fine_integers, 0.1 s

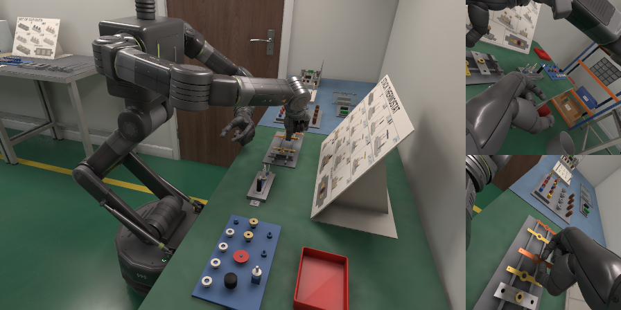R 551 -45 39, 0 0 -100, 6 100 0, 0, tips 17 35 107, 19 54 108, 6 44 68, -10 41 61, -21 40 55. L 368 -152 69, -42 -88 -21, -90 43 0, 19, tips 15 -23 125, 15 -71 125, 6 -44 74, -10 -40 66, -21 -39 60. Base. Camera 628 -962 491, -25 83 -50, 95 30 1
55054,-4477,3925,983,31399,-46,0,1725,3494,10654,1881,5399,10789,643,4373,6844,-1022,4086,6132,-2131,4009,5545,36798,-15212,6937,9879,-15662,7959,1942,1469,-2285,12466,1514,-7074,12533,646,-4381,7444,-966,-4018,6630,-2147,-3921,6006,0,0,0

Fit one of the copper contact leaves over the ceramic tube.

54742,-6805,5304,2905,31364,32,42,1818,3715,10576,1890,5196,10681,633,4370,6877,-1042,4109,6122,-2085,4004,5525,36785,-15227,6946,9883,-15668,7956,1976,1454,-2291,12468,1444,-7090,12542,640,-4379,7507,-971,-4088,6595,-2125,-3917,6039,-13,14,-1
